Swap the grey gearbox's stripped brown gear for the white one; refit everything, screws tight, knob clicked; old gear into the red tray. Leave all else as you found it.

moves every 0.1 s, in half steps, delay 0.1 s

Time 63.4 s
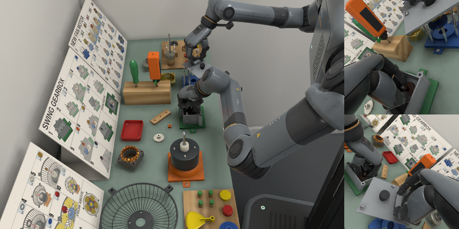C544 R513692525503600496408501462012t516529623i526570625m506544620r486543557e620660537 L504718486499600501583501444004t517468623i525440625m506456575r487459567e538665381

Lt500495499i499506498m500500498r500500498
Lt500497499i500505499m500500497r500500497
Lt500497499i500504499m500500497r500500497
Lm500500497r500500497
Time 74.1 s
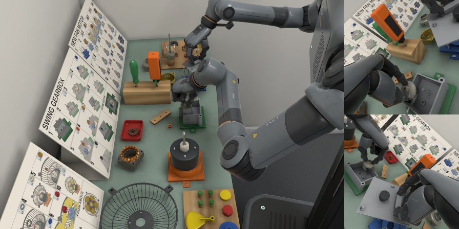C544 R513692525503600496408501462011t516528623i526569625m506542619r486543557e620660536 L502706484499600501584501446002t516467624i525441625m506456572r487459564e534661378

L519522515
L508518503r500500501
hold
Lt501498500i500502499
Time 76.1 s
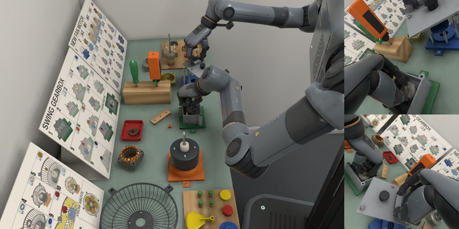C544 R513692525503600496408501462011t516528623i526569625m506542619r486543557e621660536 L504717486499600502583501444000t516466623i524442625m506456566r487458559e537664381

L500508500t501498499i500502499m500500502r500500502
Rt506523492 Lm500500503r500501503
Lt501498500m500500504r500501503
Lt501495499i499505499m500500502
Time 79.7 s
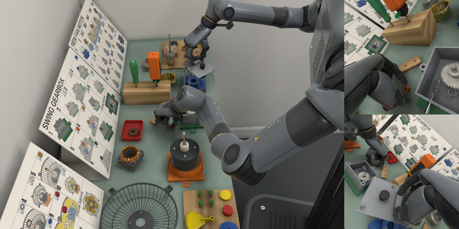C544 R513692525503600496408501462011t517528623i526569625m506542619r486543557e620660536 L483727473499600501583501444008t517471623i525436625m506456575r487460566e534662374

L500502500
hold
Lt500499500i500502500
Lt500497500i500504500
Li500504500
Lt500497500i500504500
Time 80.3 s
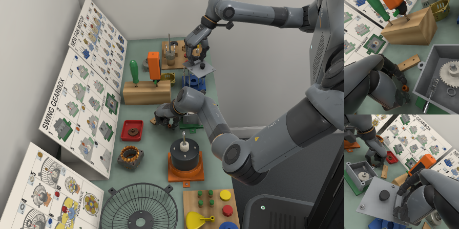C544 R513692525503600496408501462011t517528623i526569625m506542619r486543557e620660536 L483727473499600501583502444005t517469623i525439625m506456575r487460566e535662374

Lt500497500i500502500
Lt500498500i500503499m500500499
Lt500495499i499506498m500500497r500500497
Lt500497499
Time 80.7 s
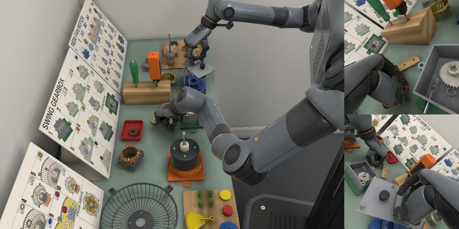C544 R513692525503600496408501462011t517528623i526569625m506542619r486543557e620660536 L483727473499600501583502444002t517467623i525442625m506456574r487460566e535662374

Li500504499m500500497r500500497
Lt501496499m500500497r500500497
Lm500500497
Lm500500497r500499498
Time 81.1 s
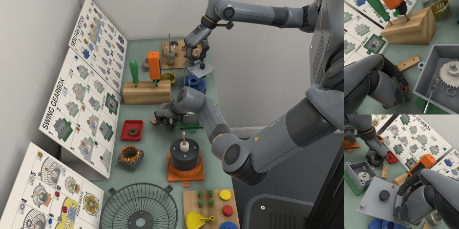C544 R513692525503600496408501462011t517528623i526569625m506542619r486543557e620660536 L483727473499600501583502444001t516467623i524442624m506456570r487459562e535662374

Lr500499498
Li500504499m500500498
L500494500
L500484500t502495499i500505499
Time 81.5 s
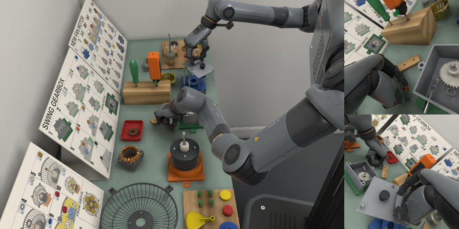C544 R513692525503600496408501462011t517528623i526569625m506542619r486543557e620660536 L483727473499600501583502444001t516467623i524442625m506456567r487459560e534662374

L500468500
L501454498r500500499e483484489
L501444498t501495499
L504442501t501496499
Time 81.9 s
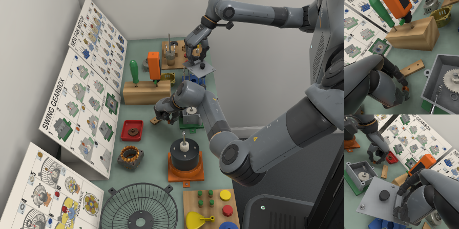C544 R513692525503600496408501462011t517528623i526569625m506542619r486543557e620660536 L483717473499600501583502444001t517467623i524442625m506456567r487459559e532659372

L517444511t501497499i500504498r500500501
L534454522i500503499m500500501r500500502
L557474535t501498499i500502499m500500502
L575492544t501494499i500505499
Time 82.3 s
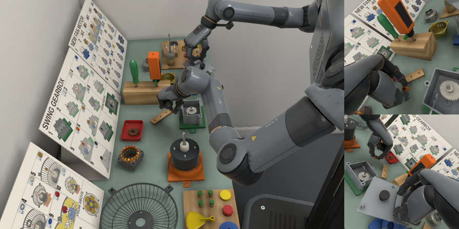C544 R513692525503600496408501462011t517528623i526569625m506542619r486543557e620660536 L490708477499600501583502444001t517467623i524442625m506456568r487459560e531659373

L576500545i500506498m500499500
L567502541m500500498r500500499e511512532
L544514525m500500498r500500498
L518522509501500498500t501496499i500504499r500500499
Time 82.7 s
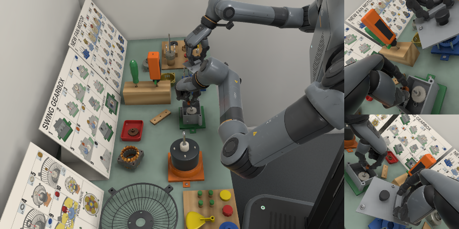C544 R513692525503600496408501462011t517528623i526569625m506542619r486543557e620660537 L504709486498600501583502444001t517467623i524443625m506456567r487458560e534662380

L504516501t501497499i500503499m500500501
Li500502499m500500502r500500502
L500500500t501498499m500500503
Lr500501503
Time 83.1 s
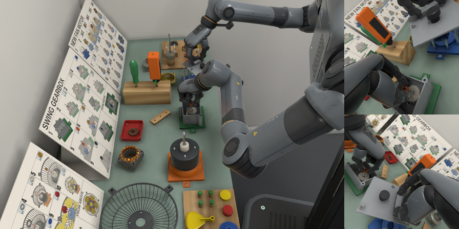C544 R513692525503600496408501462011t517528623i526569625m506542619r486543557e620660537 L505711486499600501583501444001t517467623i524442625m506456569r487459561e535663380

Lt501494499i499506499r500500501
L499504502t501493498i499506498m500500499r500500499
L499510502m500500497r500499497
L499512502t501496499i499504498
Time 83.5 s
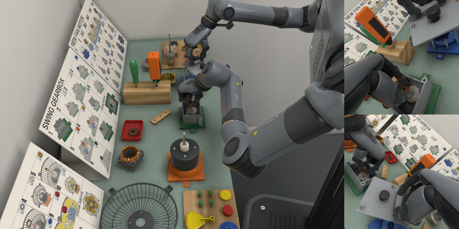C544 R513692525503600496408501462011t517528623i526569625m506542619r486543557e620660537 L504712487499600502583501444000t516466623i524443625m506456568r487459560e535663381

L500510500i500503499m500500499r500500499
L501510498m500500501r500500501
Rt503523493i498477492m500499499 L501512498
L500512500
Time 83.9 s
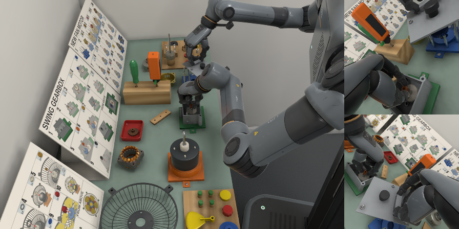C544 R513692525503600496408501462011t516528623i526569625m506542618r486543557e620660537 L504715487499600501583501444001t516466623i524442625m506456568r487458560e536663381

hold
L500502500
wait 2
Lt501498499i500503499
Lt500499500i500501500
Lt500501500i500499500
Lt500501500i500498500
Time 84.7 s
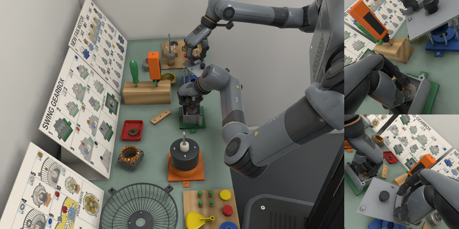C544 R513692525503600496408501462011t516528623i526569625m506542618r486543557e620660537 L504716487499600502583501444003t516468623i525441625m506456568r487458560e536664381

Rt505523493 Lt500502500i500498500
Lt500503500i500497500
Lt500503500i500496500
Li500496500m500500503r500501503
Lm500500505r500501504
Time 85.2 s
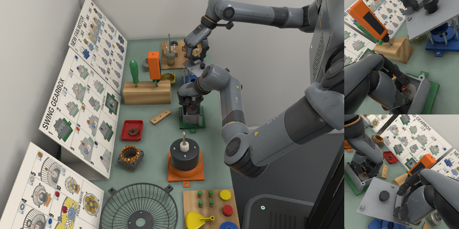C544 R513692525503600496408501462011t516528623i526569625m506542618r486543557e620660537 L504716487499600501583501444008t516471623i525437625m506456569r487459561e536664381

Lt501500500m500500505r500501505
L501494498
Rt505523492m500501500 L501478498m500500502
L502464491r500500501
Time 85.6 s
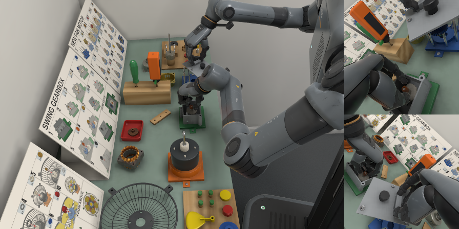C544 R513692525503600496408501462011t516528623i526569625m506542618r486543557e620660537 L505714486499600502583501444009t517471623i525436625m506456574r487460566e536663381

L506456477502500504500
R501498496500502500500 L508456458505502509500e497494446
R498498483500508500500 L511460435509502515500e505496420
R493498467498516499500 L516464418512502517500e517496401
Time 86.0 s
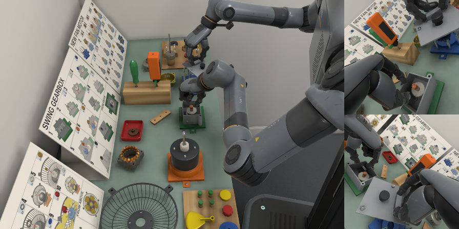C544 R513692524503600496407501465011t516528623i526569625m506542618r486543557e621661536 L506704478492600506582509444009t517471623i525436625m506456575r487460567e536663369

R491498450496522499500 L517466411513502518500e525492395
R489498440496528499500 L516466413512502517500
R489498437496532499500 L515470420512502514500
R489498437496532499500 L514474434510502513500
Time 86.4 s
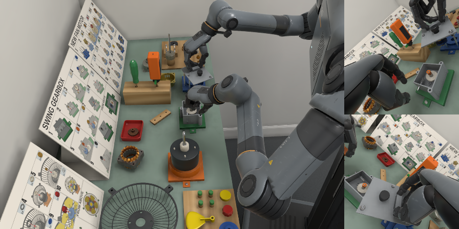C544 R511692511502600492401501485011t516528623i526569625m506542618r486543557e619666530 L509697459480597516579526444009t517471623i525436625m506456575r487460567e543660347

R488500434496532499500 L510480452507502511500
R488498434496532499500 L506488469505502507500
R489500437496532499500 L501496486
R489504443496530499500
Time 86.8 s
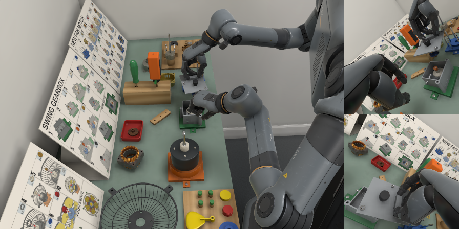C544 R508692497501599488400502509011t516528623i526569625m506542618r486543557e615673520 L511694452474595520577532444009t517471623i525436625m506456575r487460567e547657337

R492510458497522498500
R496520473498514499500
R498534486
R499542494
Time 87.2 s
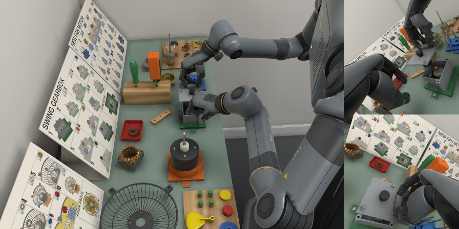C544 R507697490500599487402503521011t516528623i526569625m506542618r486543557e613676515 L510694452475595520577532444009t517471623i525436625m506456575r487460567e547657337

R500540497
R500530500
R500516500
hold
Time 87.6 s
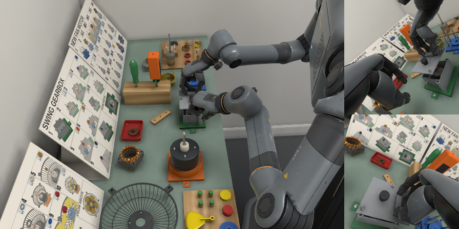C544 R507704490500599487402503521011t516528623i526569625m506542618r486543557e615676514 L510694452475595519577532444009t517471623i525436625m506456575r487460567e547657338

hold
R500506500
R499514502
R499518502
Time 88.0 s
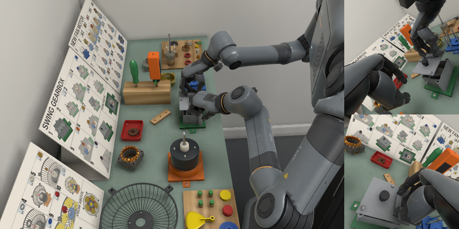C544 R507705490500599487402503521011t516528623i526569625m506542618r486543557e615676513 L510694452475595520577532444009t517471623i525436625m506456575r487460567e547657338

R499520502
R500520500502500501500
R500514500
R500510500503500500500t506523492m500501501
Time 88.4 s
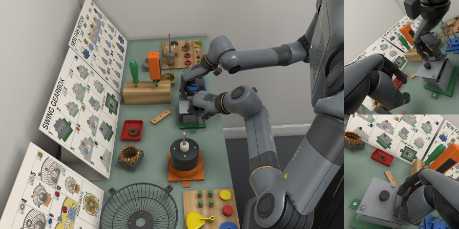C544 R507709490499599488402502521011t516528623i526569625m506542618r486543557e617676513 L510694452475595520577532444009t517471623i525436625m506456575r487460567e547657338

R501508498504500501500
R500504497
hold
Rt505523493m500499500
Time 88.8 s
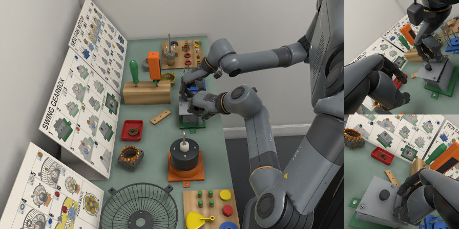C544 R506711490499599490402501521012t517528623i526569625m506543619r486543557e617676512 L510694452475595520577532444009t517471623i525436625m506456575r487460567e547657338

hold
R500500500501500498500
R499500502504498498500
R499502502506494499500
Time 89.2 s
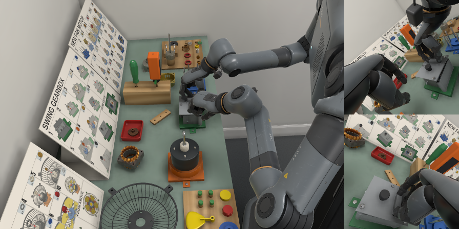C544 R506711490500600491402502520011t517528623i526569625m506542619r486543557e616676513 L510694452475595520577532444009t517471623i525436625m506456575r487460567e547657338

R502504501
R502504501
R500504500
R500506500
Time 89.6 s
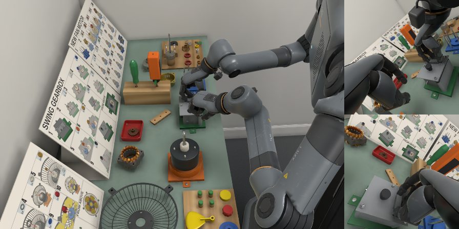C544 R506712490500600493402501518011t517528623i526569625m506542619r486543557e616676513 L510694452475595520577532444009t517471623i525436625m506456575r487460567e547657338

hold
hold
hold
R500500500501500498500
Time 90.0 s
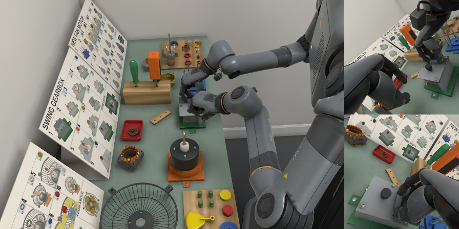C544 R506712490500600493402501519011t517528623i526569625m506542619r486543557e616676513 L510694452475595520577532444009t517471623i525436625m506456575r487460567e547657338

R498500499504498498500
hold
hold
hold
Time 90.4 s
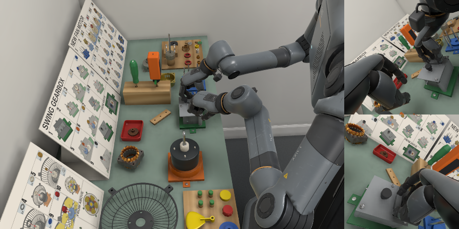C544 R506712490501600495402502518011t517528623i526569625m506542619r486543557e615676513 L510694452475595520577532444009t517471623i525436625m506456575r487460567e547657338

hold
R502500501503502502500
R500502500506502505500t504524492
R500502500
R500504500
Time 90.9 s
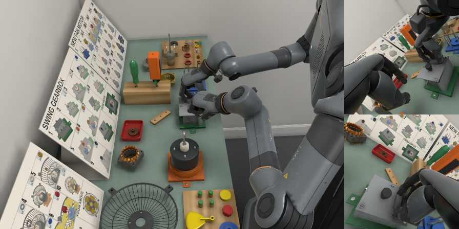C544 R506713490499600497402499518011t517528623i526569625m506542619r486543557e616676513 L510694452475595520577532444009t517471623i525436625m506456575r487460567e547657338

R502502501
R504502498
R505502497
R505502494
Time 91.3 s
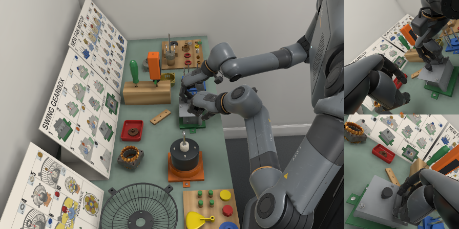C544 R507713490499600497402499519011t517528623i526569625m506542619r486543557e617676512 L510694452475595520577532444009t517471623i525436625m506456575r487460567e547657338

R504504495498500499500
R501504498497500498500
R500502500497500498500
R499502502497500498500
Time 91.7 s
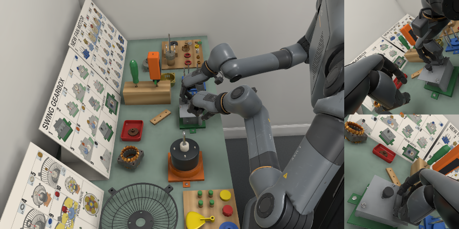C544 R507714490500600496402500519011t516529623i526570625m506542619r486543557e616676512 L510694452475595519577532444009t517471623i525436625m506456575r487460567e547657338

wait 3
Rt503517495i498483495
Rt501506499i499494499
Rt500499500i500501500m500501500
Rt500499500i500501500m500502500
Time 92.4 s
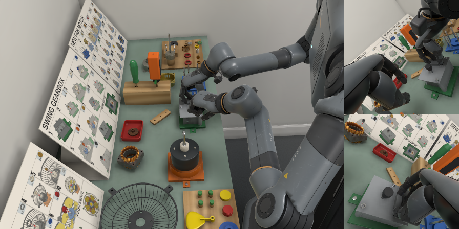C544 R507714490500600495402501519012t516528624i526570625m506542619r486543557e616676512 L510694452475595520577532444009t517471623i525436625m506456575r487460567e547657338

Rt500498500i500501500m500503501
Rt500498500i500502500m500503501
Rt500495500i501505500m500509502r500499502
Rt501491500i501512500m500519503r500499505
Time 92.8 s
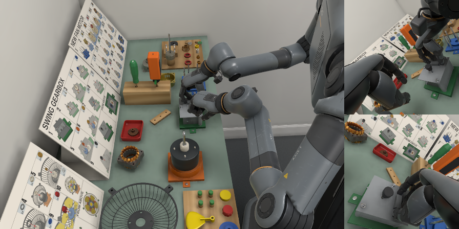C544 R507714490500600495402501519017t516525624i526573625m506545619r486543557e616676512 L510694452475595520577532444009t517471623i525436625m506456575r487460567e547657338

Rt501491500i501513499m500522504r500498506
Rt500495500i501511499m500520504r500498506
Rt500499500m500513502r500499505
Rt500501500i500497500m500507501
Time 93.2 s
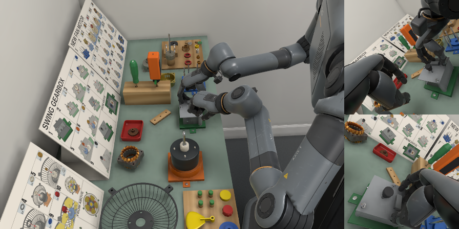C544 R507714490500600495402501519045t517517624i527586624m506569624r487540564e616676512 L510694452475595520577532444009t517471623i525436625m506456575r487460567e547657338

R499498502i499493501m500506501r500500502
R499482502i499492501
R499462502t500496500i500499500m500509500
R498452503500496500500t500490500i501507500m500511500e486494517
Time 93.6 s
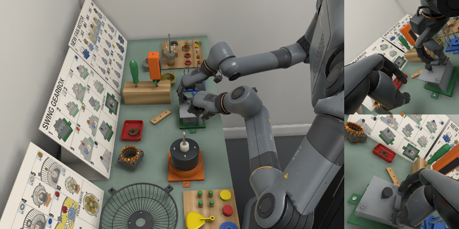C544 R506711490500600495402501519044t517518623i527580625m506577625r487540566e615676513 L510694452475595520577532444009t517471623i525436625m506456575r487460567e547657338

R493452505500492500500t500490500i501507500m500508500e484490523
R489458507500482500500i500503500
R487464510502470501500
R484464513502466501500
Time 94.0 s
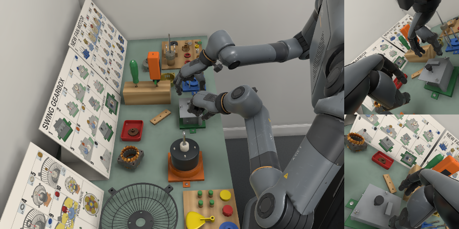C544 R505701491501600495400501508062t517508624i527586625m506586625r487540566e611673519 L510694452475595520577532444009t517471623i525436625m506456575r487460567e547657338

R482460513502464501500
R482458513502464501500
R482458513502466501500
R482458513502466501500
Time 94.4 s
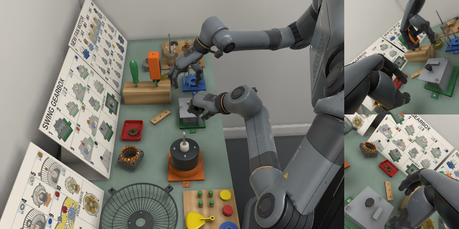C544 R501692494501600497402500481062t517507624i527586625m506586625r487540566e605667528 L510694452475595520577532444009t517471623i525436625m506456575r487460567e547657338

R482458513500464500500
R482458513500466500500
R480458515502466501500
R482460513502464501500
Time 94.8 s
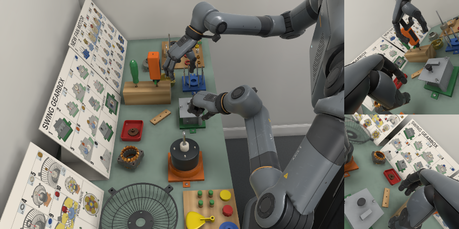C544 R496683497501600498410500456062t517507624i527586625m506586625r487540566e597660534 L510694452475595520577532444009t517471623i525436625m506456575r487460567e547657338

R482458513502464501500
R482462513502466501500
R480464515502466501500
R482470513501466498500
